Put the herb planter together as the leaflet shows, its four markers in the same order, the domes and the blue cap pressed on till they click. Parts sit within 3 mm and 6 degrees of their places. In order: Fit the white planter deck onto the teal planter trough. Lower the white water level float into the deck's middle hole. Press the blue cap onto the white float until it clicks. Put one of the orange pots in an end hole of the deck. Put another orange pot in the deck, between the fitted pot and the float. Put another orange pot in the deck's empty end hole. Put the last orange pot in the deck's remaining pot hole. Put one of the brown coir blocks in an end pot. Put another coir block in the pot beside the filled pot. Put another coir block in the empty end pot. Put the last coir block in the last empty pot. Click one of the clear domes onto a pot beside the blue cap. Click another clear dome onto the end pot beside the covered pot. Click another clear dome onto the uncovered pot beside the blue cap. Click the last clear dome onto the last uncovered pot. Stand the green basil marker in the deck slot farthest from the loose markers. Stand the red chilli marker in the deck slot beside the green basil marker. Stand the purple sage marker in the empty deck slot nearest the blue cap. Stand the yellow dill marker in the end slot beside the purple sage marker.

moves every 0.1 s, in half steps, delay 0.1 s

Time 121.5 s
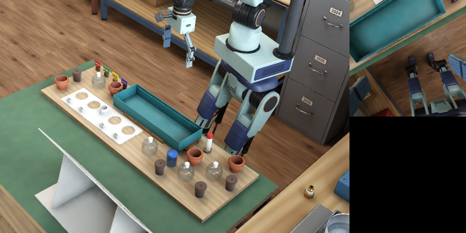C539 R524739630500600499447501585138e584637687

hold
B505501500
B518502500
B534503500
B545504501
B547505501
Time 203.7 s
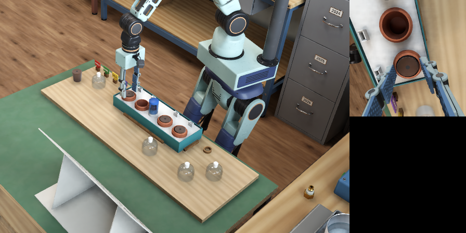C539 R481779630500600499430499428048e534648667

R470470521
R446478537500500500507
R426486551
R414492559500500500510
R410496560
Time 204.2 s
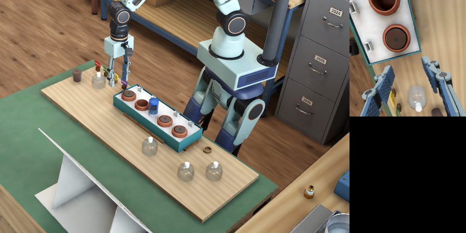C539 R465773640500600499430499428060e529650672

R411500562500500500504
R412504559
R412506559
R414508559
R415512558
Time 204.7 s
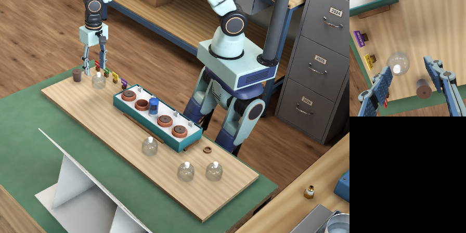C539 R441774657501600498430499428064e514661678

R422516553
R436520543
R456520529
R474520515501498502500
R490512506
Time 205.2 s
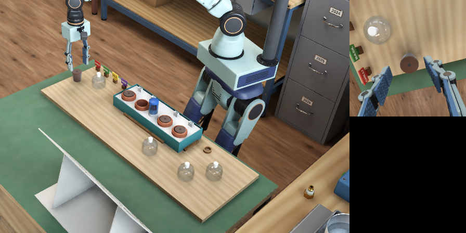C539 R425779667501600499431500428064e504673682

R498504501501500502500
R502500499
hold
R500502500500500500494
R500514500
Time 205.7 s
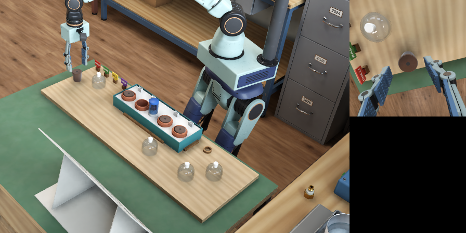C539 R425780667500600499431499428062e504673682

R499526498501500502491
R499528498e494506491
R502520499e497504493
R502510499e499504496
R500504500e499502498
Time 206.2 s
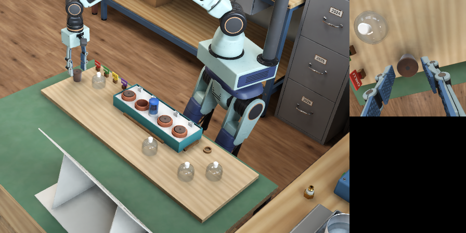C539 R425786667500600499431499428053e503675681

hold
R500500500500500500472
hold
hold
hold
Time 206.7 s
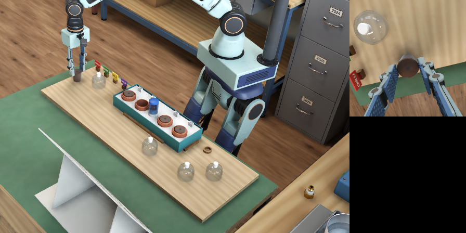C539 R425786667499600499431499428040e503675681

hold
hold
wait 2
R502482499
R505462496
R520442485
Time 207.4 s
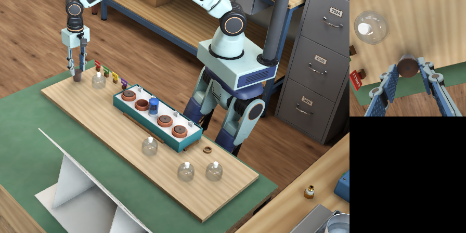C539 R425783667499600499431499428039e504673681

R538432472
R558434457
R573444447
R582458441
R584468440
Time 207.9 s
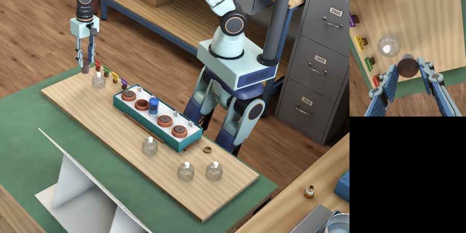C539 R439767656498600499431498428039e519657677

R587476437
R586482435
R588488434
R587492437
R587496437499502498500
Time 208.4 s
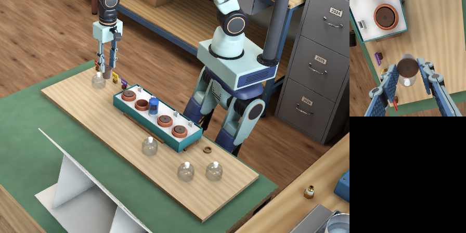C539 R464761639499600500431499428039e535647672

R587500437
R586506435499500498500
R584510436
R576518443
R562522456
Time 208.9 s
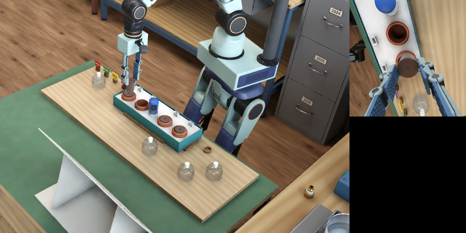C539 R487763621499600500430499428039e544643668

R540526471
R519524484
R508514493
hold
hold
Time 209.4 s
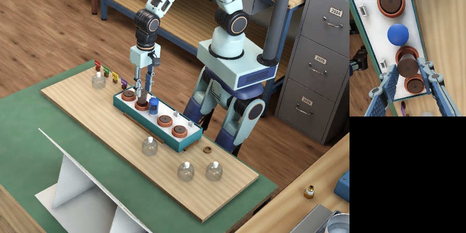C539 R495768616500600499430500428039e544644666

hold
R501510502
R501522502
R498534501
R497540499
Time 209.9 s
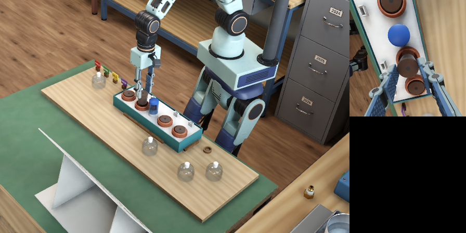C539 R495771616500600499430500428039e542645664

R500538500
R500530500
R500520500
R500512500
R500504500
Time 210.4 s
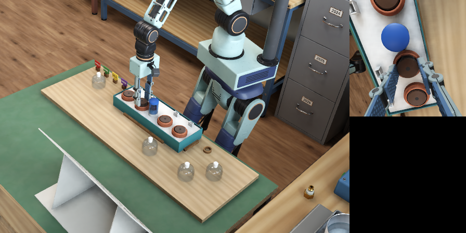C539 R495780616500600499430500428038e538647662

hold
hold
R500500500500500500510
R500500500500500500503
R500500500500500500507
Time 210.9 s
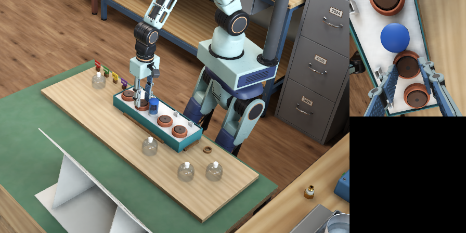C539 R495780616500600499430500428044e538647662

hold
hold
hold
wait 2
R500484500
R501468497
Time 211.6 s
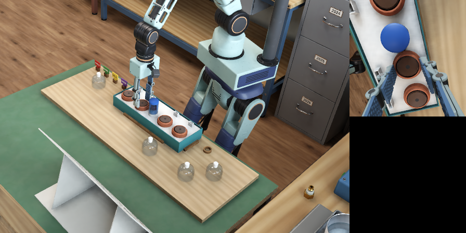C539 R495780616500600499430500428048e539647662

R502448488
R506436476500500500497
R510436449
R516448427502500499496
R518472411
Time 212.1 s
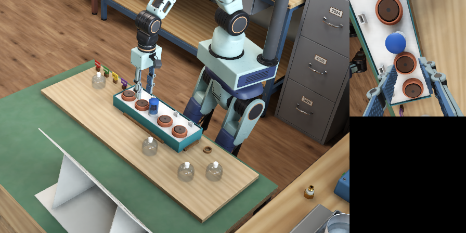C539 R497764608500600499430499428043e545644663

R519490404499500498500
R519506402
R516516407e487532441
R519526408
R519534413
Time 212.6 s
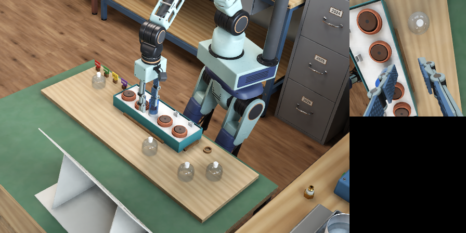C539 R501764585501600500430500428043e541650651

R512540428
R510542444
R506536467
R503528486
R500514496
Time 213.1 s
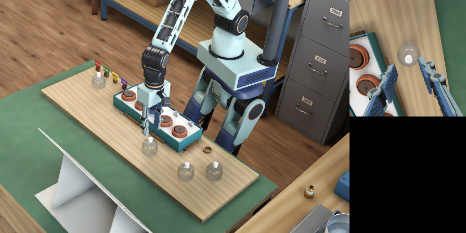C539 R505774567501600500430501428043e537661637

hold
hold
hold
R500520500500500500492
R500538500500500500486
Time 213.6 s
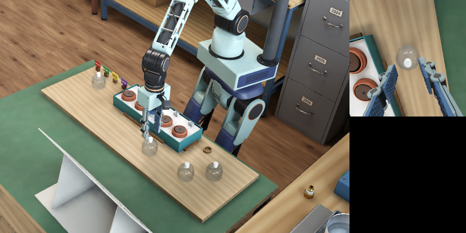C539 R505776567501600499430500428043e537662636

R500540500
R500530500
R500514500
hold
hold
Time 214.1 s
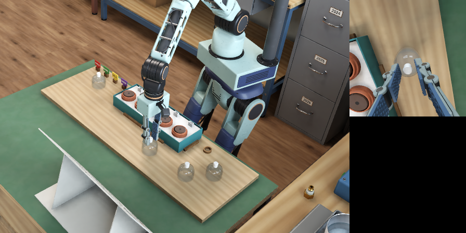C539 R505784567501600499430500428029e536664634

R500500500500500500471
hold
hold
hold
hold
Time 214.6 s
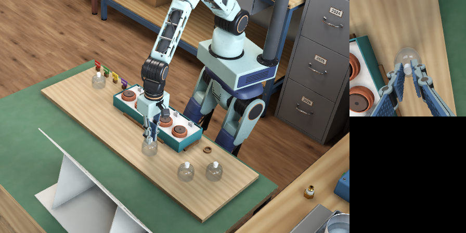C539 R505784567501600499430500428015e535664634

hold
hold
hold
R501486502
R501470504
R506450515
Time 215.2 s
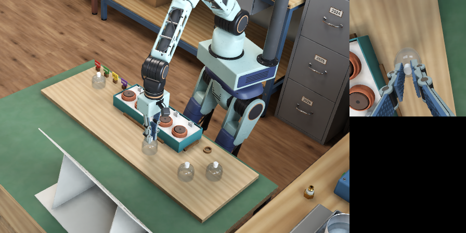C539 R506781567501600499430500428014e536663635

R514438529
R522436549
R528444564
R532456573
R535470576
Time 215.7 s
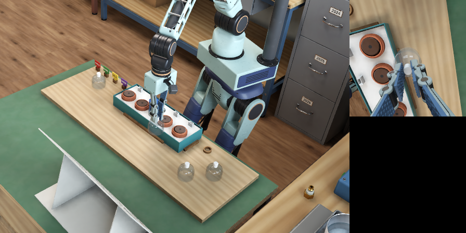C539 R512765581500600498430499428014e545649650

R532486569502500499500
R526498559
R518510538
R510514520
R503512507
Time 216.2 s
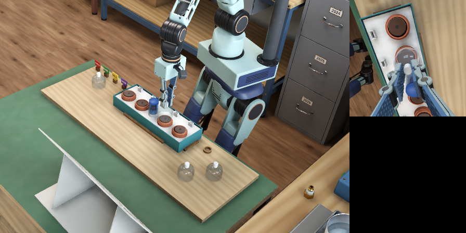C539 R518765594500600499430500428014e551643658

hold
hold
hold
R500506500
R502512499498500501500
R502514499
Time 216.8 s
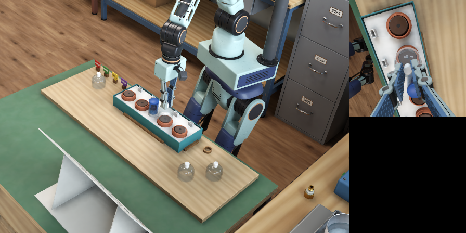C539 R518767595501600499430500428014e551644658

R500512500
R500512500
R500512500
R500512500
R500514500
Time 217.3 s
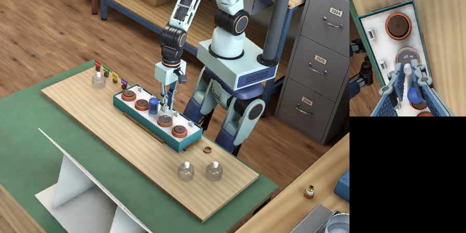C539 R518770595500600499430499428014e549644657

R500518500
R500522500
hold
hold
R500508500
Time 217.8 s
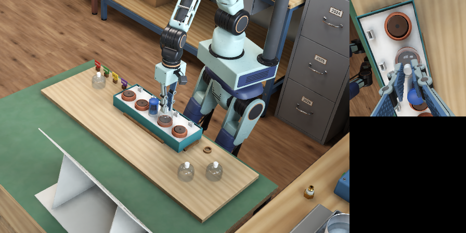C539 R518770595500600498430499429014e549645656

R500500500
R500498500
hold
hold
R500498500500500500510
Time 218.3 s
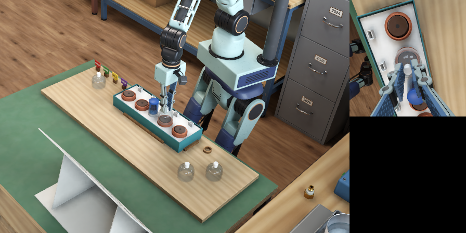C539 R518770594500600499430499428014e549645657

hold
hold
hold
hold
hold
R500486500
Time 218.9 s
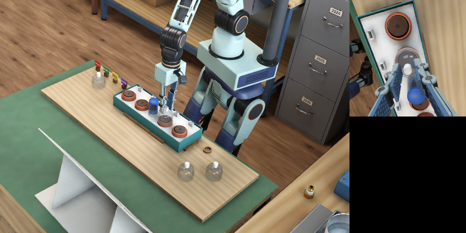C539 R518770595500600499430499428025e549644657

R502470499
R512466487
R525474471500500500504
R541486447
R554494431502500499507
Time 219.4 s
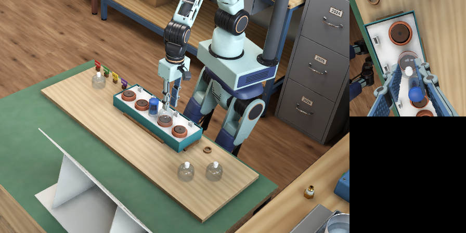C539 R523763588500600498430499428029e552644656

R562502423
R563508421500500500505
R566512422
R565514420498500501503
R563516421
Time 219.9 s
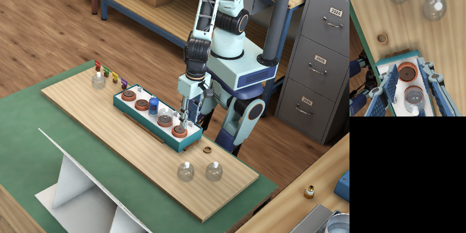C539 R541765567500600500430500428042e554650642

R564518423
R565522420499500498500
R562524423
R553526433
R544526448
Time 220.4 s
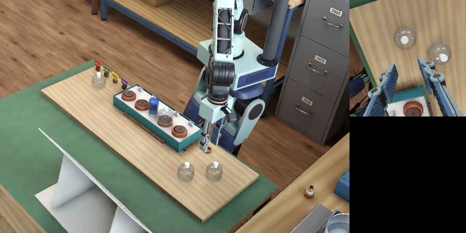C539 R558771547501600501430501429042e557661625

R529524465
R516520481
R505512491
hold
hold
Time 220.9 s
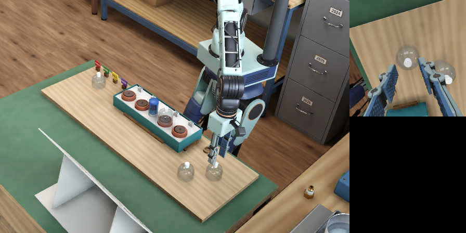C539 R562776541501600500430501429042e559666620

hold
R500520500500498500493
R500538500500498500487e506512487
R501542502500500500500
R500528500
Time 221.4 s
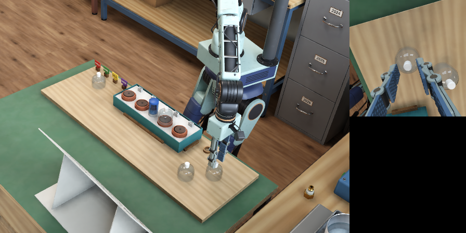C539 R562781541501600500431501428030e559667619

R499514503
R500504500
hold
R500500500500500500471
hold
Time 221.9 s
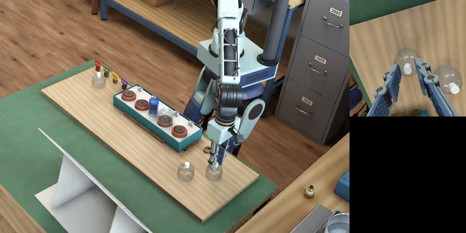C539 R562784541501600500430500428027e559669618

hold
hold
hold
hold
hold
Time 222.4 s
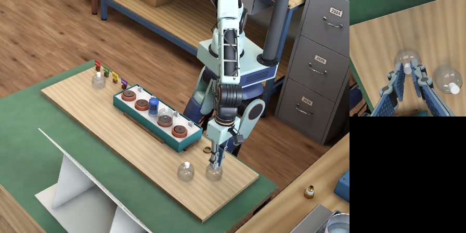C539 R562784541501600500430500428015e559669618

hold
R497484503
R491468510
R478456531
R464452549
R453452564
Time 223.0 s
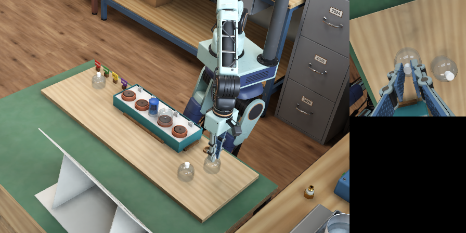C539 R557775547501600499430500428015e558661625

R447454573
R444460574
R441464578
R440470580
R442476580
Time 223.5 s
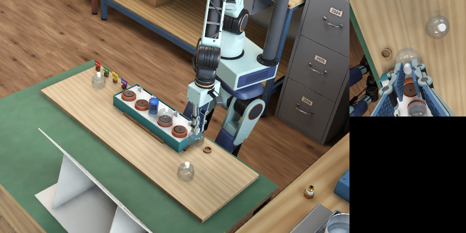C539 R543765566501600498430500428015e555651640

R449488570
R457500558
R472512537
R484520519
R494514507
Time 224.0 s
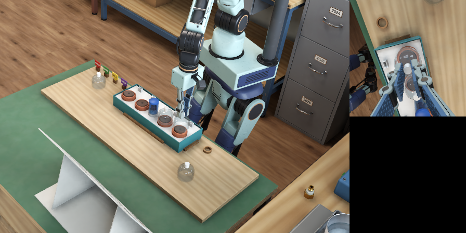C539 R532764581501600499430500428015e553645652

hold
hold
hold
R500508500
R500514500
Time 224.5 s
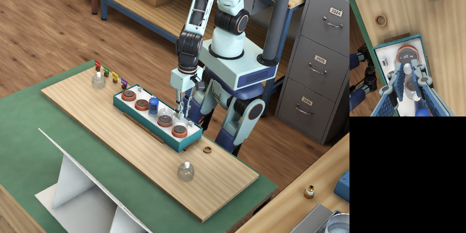C539 R531766582501600499430500428015e553645651

R499514498
R499510498498500501500
R500510500
R501512502
R500514500
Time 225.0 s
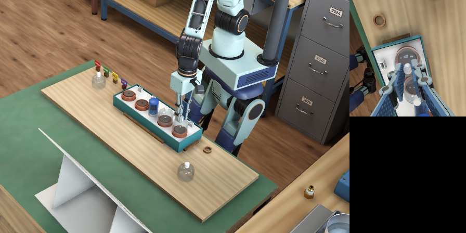C539 R531770582500600499430499428015e552646650

R500514500
R500518500
R500522500
hold
hold
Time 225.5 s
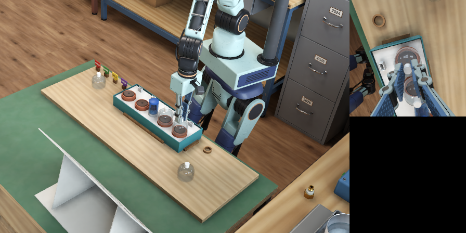C539 R531770581500600498430499428015e552647649

R500512500
R500502500
R500500500
hold
hold
R501500502500500500510
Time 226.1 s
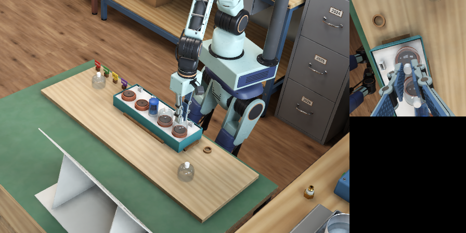C539 R531770581500600498430499428015e552646650

R501500502500500500509
hold
hold
hold
hold
R500486500
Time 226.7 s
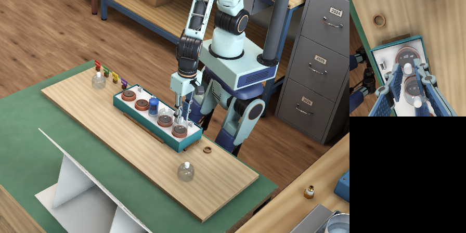C539 R531770582500600498430499428024e552646650

R499470496
R502466484
R504472468502500499508
R508486441
R512500418500500500516
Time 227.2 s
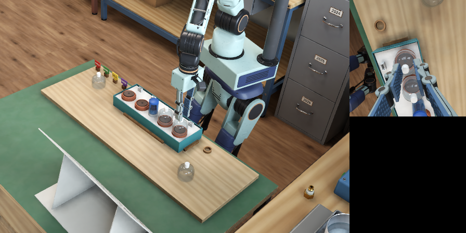C539 R532763576501600499430500428027e553646650

R512512407
R513520404
R513526404
R512530407
R510532423
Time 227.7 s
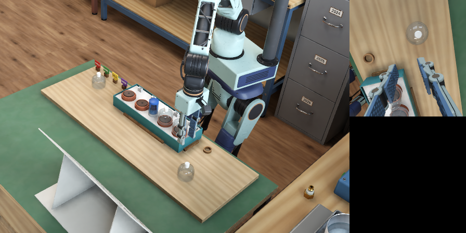C539 R536769549501600500430501428040e549662628

R509534438498500501503
R505530459
R502524478
R501512491
hold
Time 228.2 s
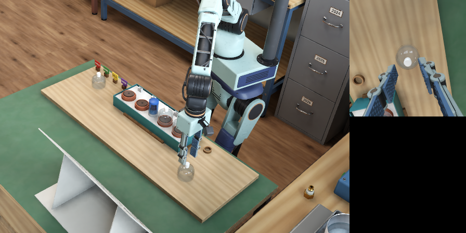C539 R537776539501600500430500428043e549671619

hold
hold
hold
R500520500500500500492
R500540500500500500486
